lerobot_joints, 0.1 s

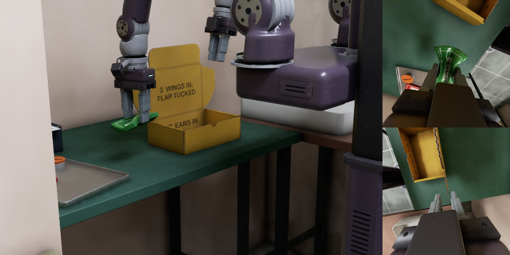R joints 5 42 0 92 19 48 -106, 520 -172 226, 1 24 -97, 100 -3 0, 26. L joints 8 41 6 116 -2 18 -83, 416 243 127, 0 1 -100, -97 -23 0, 41. Torso joints 773. Base. Camera -617 1068 443, 69 -68 -26, -71 -71 -1
{"right_j1.pos": 4.6, "right_j2.pos": 42.4, "right_j3.pos": -0.4, "right_j4.pos": 92.2, "right_j5.pos": 18.8, "right_j6.pos": 47.9, "right_j7.pos": -105.9, "right_grip.pos": 27, "left_j1.pos": 8.2, "left_j2.pos": 41.3, "left_j3.pos": 5.6, "left_j4.pos": 115.7, "left_j5.pos": -2.2, "left_j6.pos": 17.6, "left_j7.pos": -82.9, "left_grip.pos": 44, "t1.pos": 773.2, "forward.pos": 0.0, "left.pos": 0.0, "turn_left.pos": 0.0}

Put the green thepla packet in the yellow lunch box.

{"right_j1.pos": 4.6, "right_j2.pos": 42.4, "right_j3.pos": -0.4, "right_j4.pos": 92.2, "right_j5.pos": 18.8, "right_j6.pos": 47.9, "right_j7.pos": -106.0, "right_grip.pos": 27, "left_j1.pos": -0.4, "left_j2.pos": 41.0, "left_j3.pos": 5.8, "left_j4.pos": 115.0, "left_j5.pos": -0.4, "left_j6.pos": 18.2, "left_j7.pos": -78.5, "left_grip.pos": 43, "t1.pos": 773.2, "forward.pos": -0.1, "left.pos": 0.0, "turn_left.pos": 0.0}
